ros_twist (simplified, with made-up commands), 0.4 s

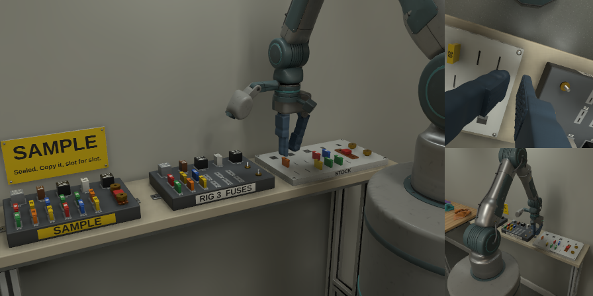R 516 -66 69, 0 0 -100, 19 98 0, 13. Base. Camera -322 745 489, 76 -56 -34, -59 -80 -2

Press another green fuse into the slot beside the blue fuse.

twist: {linear: {x: -0.046, y: -0.222, z: -0.001}, angular: {x: 0.00, y: 0.00, z: 0.00}}
gripper: {position: 0.013}
cmd_vel: {linear: {x: 0.000, y: 0.000}, angular: {z: 0.000}}
